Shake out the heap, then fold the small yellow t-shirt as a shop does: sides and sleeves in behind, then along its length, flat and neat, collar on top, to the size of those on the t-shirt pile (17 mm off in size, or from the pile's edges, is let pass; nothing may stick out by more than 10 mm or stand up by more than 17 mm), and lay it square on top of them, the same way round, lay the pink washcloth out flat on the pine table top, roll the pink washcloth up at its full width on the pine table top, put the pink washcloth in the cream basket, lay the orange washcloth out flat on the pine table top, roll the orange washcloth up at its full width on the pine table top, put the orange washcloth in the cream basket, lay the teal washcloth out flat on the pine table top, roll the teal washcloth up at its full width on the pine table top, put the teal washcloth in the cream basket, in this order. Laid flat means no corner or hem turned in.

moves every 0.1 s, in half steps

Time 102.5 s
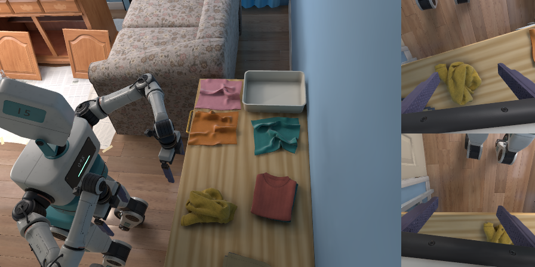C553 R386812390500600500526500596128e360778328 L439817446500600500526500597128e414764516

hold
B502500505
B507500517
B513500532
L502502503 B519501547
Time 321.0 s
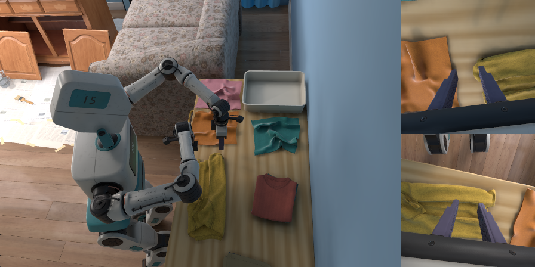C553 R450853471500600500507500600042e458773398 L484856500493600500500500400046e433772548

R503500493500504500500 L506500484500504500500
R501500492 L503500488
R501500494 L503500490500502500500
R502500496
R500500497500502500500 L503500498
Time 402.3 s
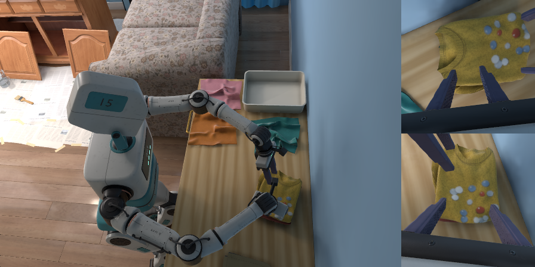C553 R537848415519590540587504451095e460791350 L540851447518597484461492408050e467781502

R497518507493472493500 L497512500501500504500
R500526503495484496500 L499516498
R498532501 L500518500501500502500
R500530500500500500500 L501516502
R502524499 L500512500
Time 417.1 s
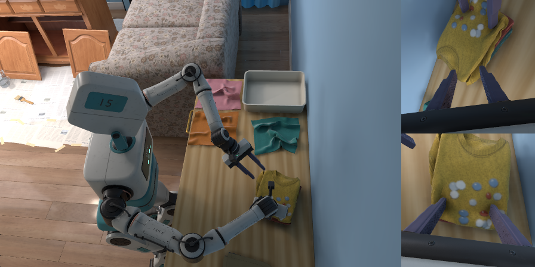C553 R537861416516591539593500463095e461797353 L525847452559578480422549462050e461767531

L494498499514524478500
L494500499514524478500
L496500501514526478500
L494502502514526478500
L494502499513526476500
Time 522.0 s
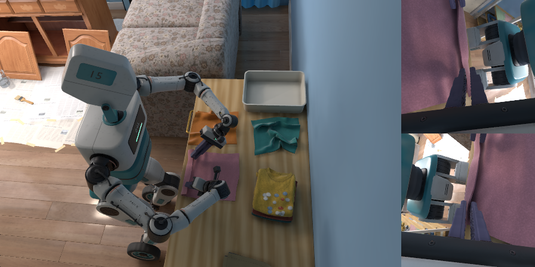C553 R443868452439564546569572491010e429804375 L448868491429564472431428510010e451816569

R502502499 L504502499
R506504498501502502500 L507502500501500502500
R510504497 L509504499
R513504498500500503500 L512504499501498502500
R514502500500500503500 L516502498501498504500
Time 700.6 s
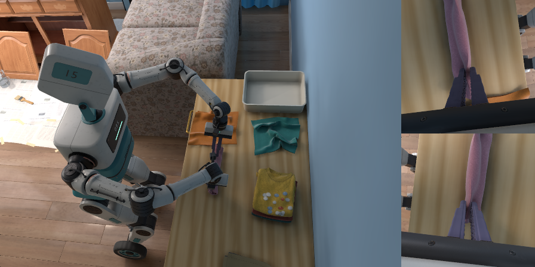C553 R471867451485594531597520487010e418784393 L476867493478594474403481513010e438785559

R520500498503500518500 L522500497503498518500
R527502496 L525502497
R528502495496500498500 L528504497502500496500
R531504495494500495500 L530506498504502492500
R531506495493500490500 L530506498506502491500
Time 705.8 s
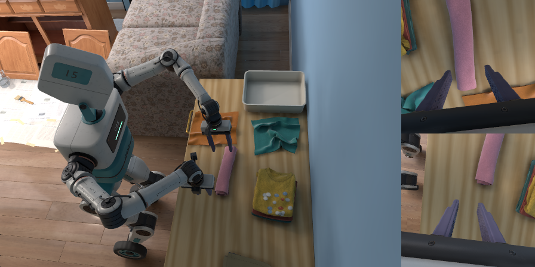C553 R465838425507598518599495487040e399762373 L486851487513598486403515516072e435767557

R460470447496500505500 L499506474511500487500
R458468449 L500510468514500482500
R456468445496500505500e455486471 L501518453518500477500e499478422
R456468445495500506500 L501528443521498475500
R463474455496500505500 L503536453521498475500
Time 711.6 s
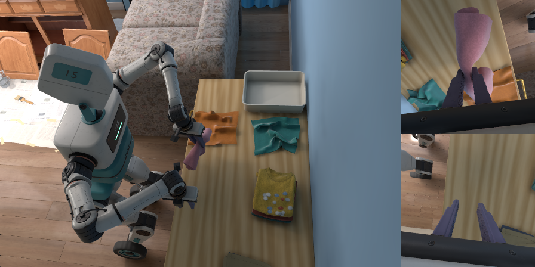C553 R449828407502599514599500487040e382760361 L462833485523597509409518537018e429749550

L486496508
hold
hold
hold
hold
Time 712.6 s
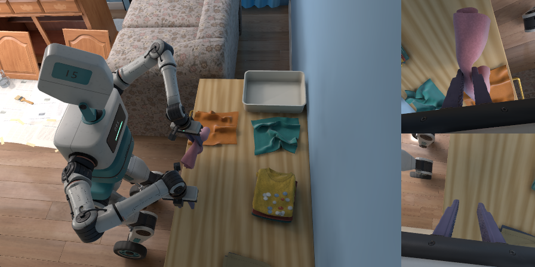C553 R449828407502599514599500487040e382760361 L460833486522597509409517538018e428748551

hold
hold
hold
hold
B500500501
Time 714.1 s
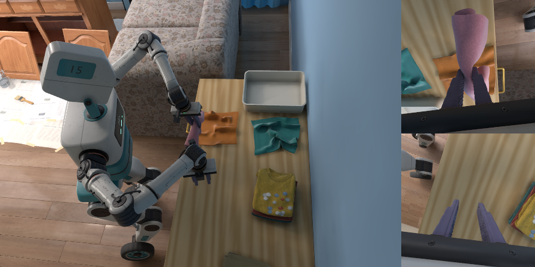C553 R467828436498599514599500512040e413760375 L457833515519597514403517514017e411748571

L500500500 B502500569
B503500573
R501500502 L500500500500500500505 B503501576
B503501579
B503500580
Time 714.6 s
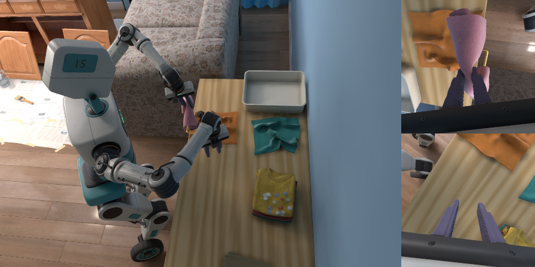C553 R477828473494599513592500539040e443760400 L445833547515597519402517486016e385748587

B503500582
B503500582
B503500582
B503500581
L500500500501498502505 B503500580
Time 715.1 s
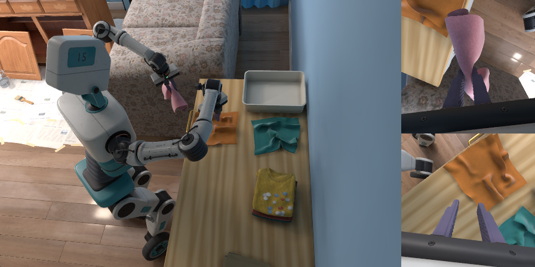C553 R477828512491599510577500563040e466760435 L426833573509597522410517460016e353748595

B503500577
L500500500500500500500 B503500574
B503500571
B503500567
B503501561
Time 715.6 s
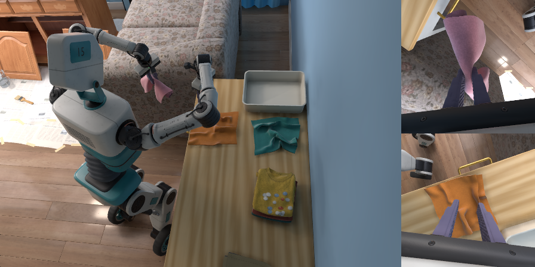C553 R464828552488599507554500584040e477760472 L396833595501597524427517434015e324749594

B502501556
R499500498 B502500550
B501500544
R502500499 L502500499 B501500537
R502500499 L502500499 B501500530
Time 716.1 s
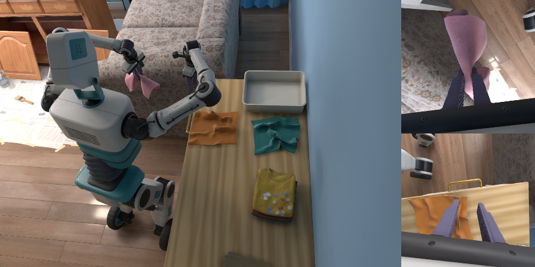C553 R450828573487599505538500593040e478760497 L376833603497597524440517422015e306749589

B501500522
R502500499 B501500515
R502500499 L502500499 B501500508
L502500499500500500505 B505500502
B516500500
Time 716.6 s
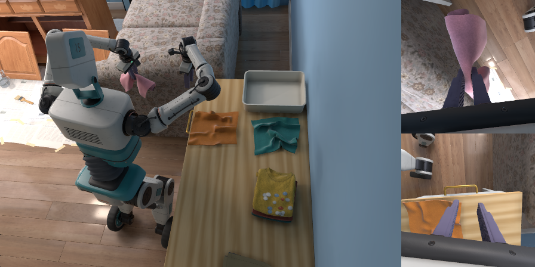C553 R446828578487599504533500594040e478760504 L371833605495597523444517419015e301749588

L501500502 B531500500
B544500500
B553500500
B556500500
B554500500
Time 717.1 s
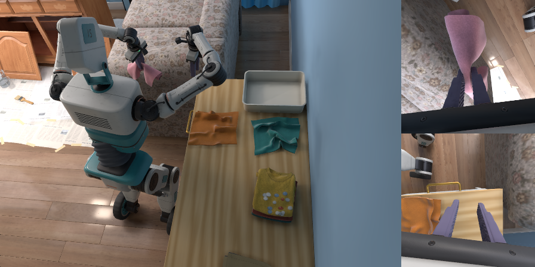C553 R455828601487599505533500594040e486760526 L379833628496597523444517419015e309749610

B547500499
B535500499
B520500500
B506500499
B500500495
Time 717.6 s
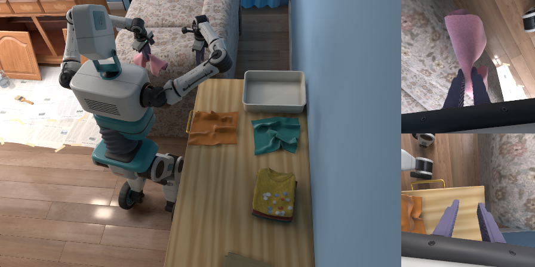C553 R460828617487599504533501594040e491760542 L385833643495597523444517419015e315749626

B500500488
B502500480
R502500499 B504500472
L502500499 B506499465
R502500499 B507499458
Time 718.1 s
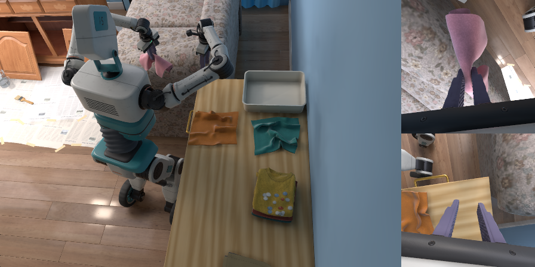C553 R468827608487599506542500591040e492760531 L395833642498597524437517424015e324749631

B507500452
B507500446
B508500441
L502500499500502500500 B509500435
R502500499 B510499431
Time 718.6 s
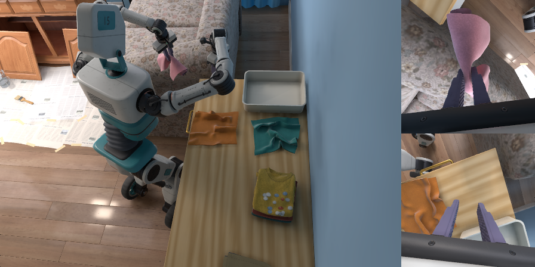C553 R485828588489599508560500580040e492760507 L421833636503597524422517439015e349749640

B510499427
L502498499 B510499424
B510499421
B511499419
B511499418
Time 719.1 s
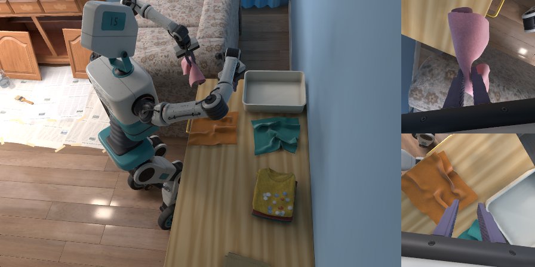C553 R499828557491599511579500562040e483760474 L449833621509597522409517462015e385749643

B511499418
B511500418
B511500418
B511499420
B511499422
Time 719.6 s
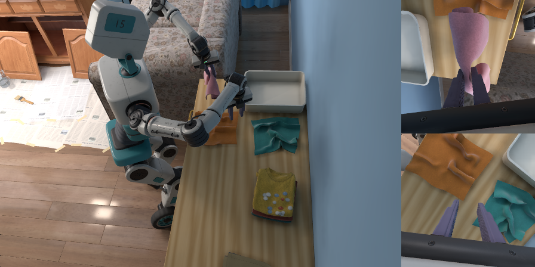C553 R504828519495599513594500534040e464760444 L477833594515597518402517492015e423749636

B510499425
B510499428
B509500433
B509500437
B508500442
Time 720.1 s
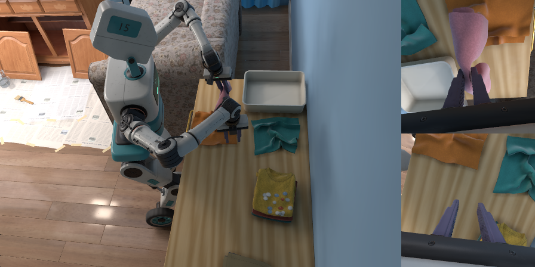C553 R498828482499599514600500505040e440760425 L494833562520597513404517521015e452749620

B507499448
B506499454
L500500503 B505500461
R500500503 B504500468
B504500475
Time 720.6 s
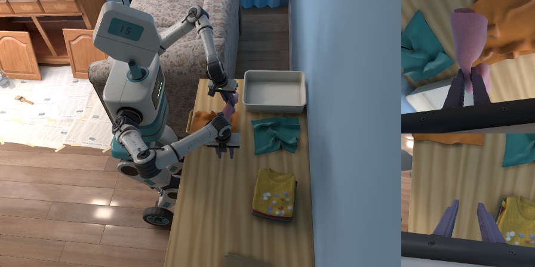C553 R490828463502599514599500488040e423760416 L500833542522597510409517537015e468749607

R501500502 B503500482
B501500489
R501500502 L500500503
hold
hold
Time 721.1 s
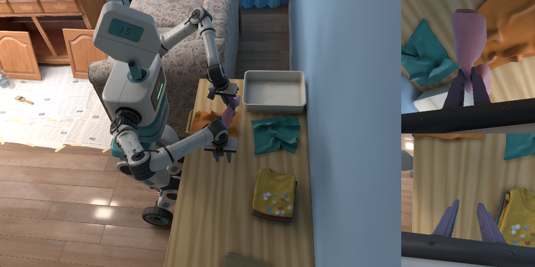C553 R488828459502599514599500484040e420760415 L500833538522597509410517540015e471749604

hold
hold
hold
hold
hold
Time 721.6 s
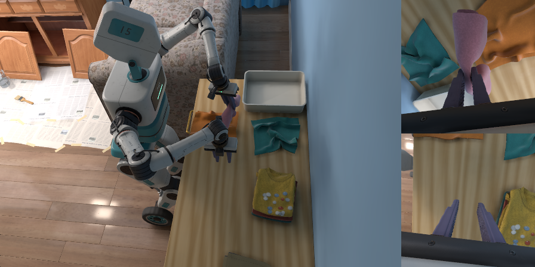C553 R488828459502599514599500484040e420760415 L500833538522597509410517540015e471749604

hold
hold
hold
hold
hold
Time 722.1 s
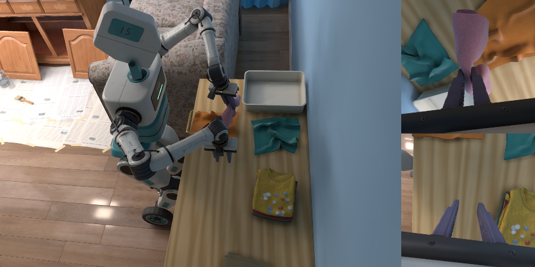C553 R488828459502599514599500484040e420760415 L500833538522597509410517540015e471749604

hold
hold
hold
hold
hold
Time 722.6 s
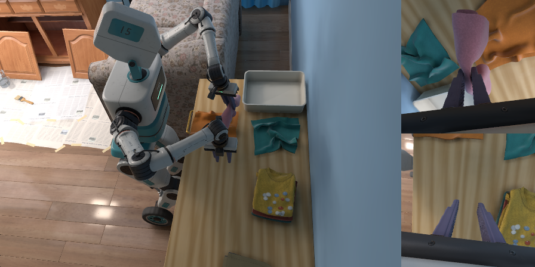C553 R488828459502599514599500484040e420760415 L500833538522597509410517540015e471749604

hold
hold
hold
hold
L507496507500506500500
L516494516501512502500
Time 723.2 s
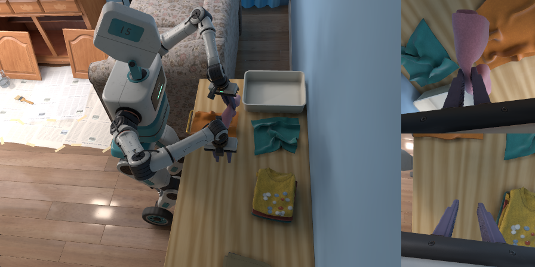C553 R488828459502599514599500484040e420760415 L501833539522597508411517542015e471749604

L526490526502516503500
L535488532504522502500
L540484535505526504500
L542484539505528504500
L543486540505530504500
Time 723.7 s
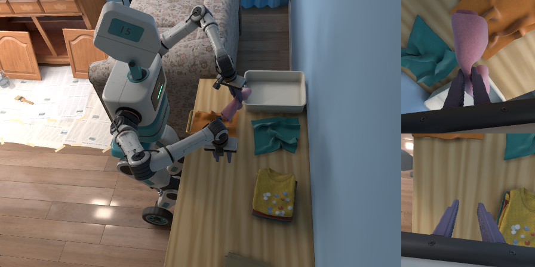C553 R488828459502599514599500484040e420760415 L510829547520598507421512560015e471751612

L543488540503530505500
L542490539503530505500
L542490539505530504500
L542494539505530504500
L541496537505530504500
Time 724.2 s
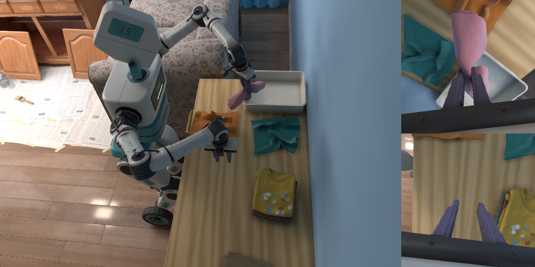C553 R488828459502599514599500484040e420760415 L522826558517598505440506580014e471756619

L541498537506530501500
L540500535507530500500
L540500535507530500500
L540500535506530501500
L540500535507530503500e502504499
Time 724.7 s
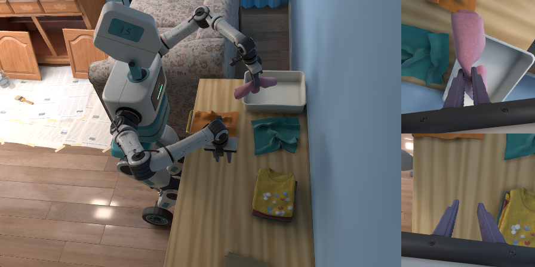C553 R488828459502599514599500484040e420760415 L533826568518598505465501594014e472759621

L537500535508530501500
L538500532507530500500
L539502534507530500500
L539502534507530500500
L536502530507530500500
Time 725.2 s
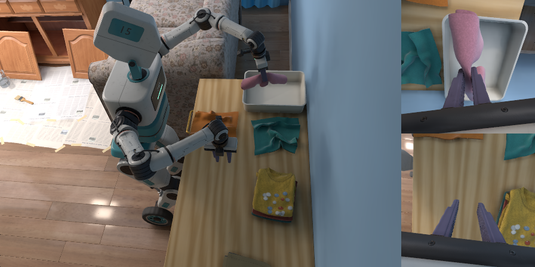C553 R488828459502599514599500484040e420760415 L544827578518598507492494600014e474762620

L533504528507526500500
L530502525506524501500
L524502520506520501500
L517502513504514499500
hold
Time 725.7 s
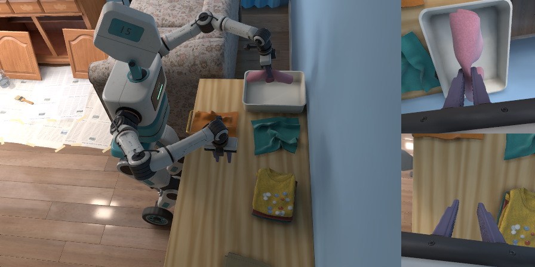C553 R488828459502599514599500484040e420760415 L551828584519598508512489599014e475764618

L501500502500502500500
hold
L500500500
hold
hold
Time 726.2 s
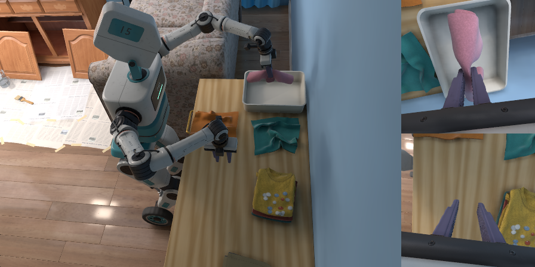C553 R488828459502599514599500484040e420760415 L552828584519598508513490599014e475764618

hold
hold
hold
hold
hold
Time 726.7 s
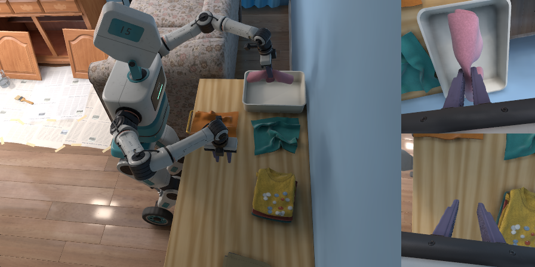C553 R488828459502599514599500484040e420760415 L551828584519598508513490599014e475765618

hold
hold
hold
hold
hold
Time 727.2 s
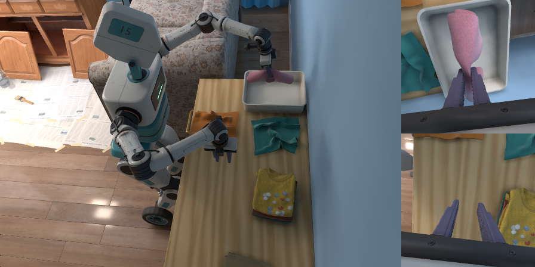C553 R488828459502599514599500484040e420760415 L551828584519598508513490599014e475764618

L502506496
L504514492500502500500
L505522489
L503528488
L505536487502500499500
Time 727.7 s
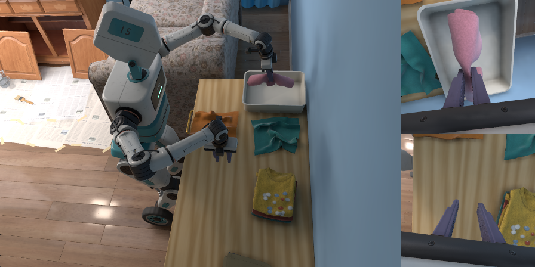C553 R488828459502599514599500484040e420760415 L552833581519598508513489599014e476767616

L506540488504500499500
L507542493
L507542495
L503542500502502499500
L503542505504502499500
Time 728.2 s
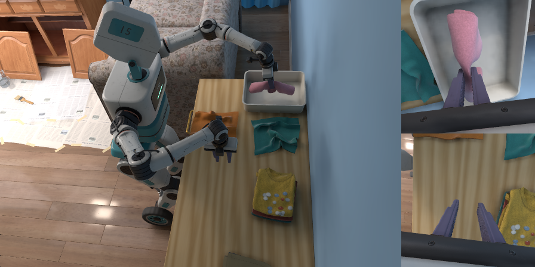C553 R488828459502599514599500484040e420760415 L554844580519598510513487598014e478772614

L504538517504500499500
L504532527504500499500
L504526534
L505522538504500499500
L506522540
